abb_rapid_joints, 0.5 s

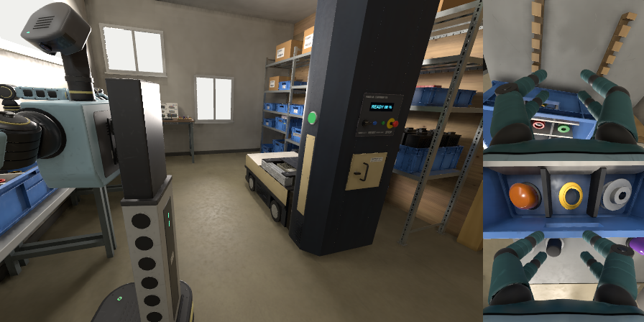R joints 113 49 -111 72 105 -91 8, 556 -344 984, 0 0 -100, 98 22 1, 54, tips 19 -35 130, 19 35 131, -19 36 131, -19 -36 131. L joints 112 68 -102 93 -81 99 48, 476 382 990, 0 0 -100, 92 39 0, 47, tips 19 32 131, 19 -32 131, -19 -31 131, -19 32 130. Torso joints 632. Base. Camera -350 679 1220, -11 -95 -30, -99 11 3
T_ROB_R: MoveAbsJ [113.2,49.0,-111.1,71.9,105.4,-91.2,7.9], vmax, fine, tool0;
T_ROB_R: g_MoveTo 54.5;
T_ROB_R: Set_thumb [18.6,-35.3,130.4];
T_ROB_R: Set_index [18.6,35.3,131.0];
T_ROB_R: Set_middle [-18.6,35.6,130.7];
T_ROB_R: Set_ring [-18.6,-35.5,130.5];
T_ROB_L: MoveAbsJ [112.3,68.5,-101.7,93.2,-81.4,98.6,47.6], vmax, fine, tool0;
T_ROB_L: g_MoveTo 47.4;
T_ROB_L: Set_thumb [19.1,32.0,131.1];
T_ROB_L: Set_index [18.6,-31.5,130.8];
T_ROB_L: Set_middle [-18.6,-31.4,130.6];
T_ROB_L: Set_ring [-18.6,31.8,130.5];
Set_torso [631.5];
Set_base [0.0,0.0,0.0];

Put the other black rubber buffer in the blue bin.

T_ROB_R: MoveAbsJ [108.9,56.7,-114.3,65.3,102.8,-86.7,-6.3], vmax, fine, tool0;
T_ROB_R: g_MoveTo 54.9;
T_ROB_R: Set_thumb [18.5,-35.5,130.4];
T_ROB_R: Set_index [18.6,35.6,131.0];
T_ROB_R: Set_middle [-18.6,35.9,130.7];
T_ROB_R: Set_ring [-18.6,-35.8,130.5];
T_ROB_L: MoveAbsJ [112.4,68.4,-101.6,93.1,-81.4,98.8,47.5], vmax, fine, tool0;
Set_torso [630.4];
Set_base [0.2,-0.1,0.0];
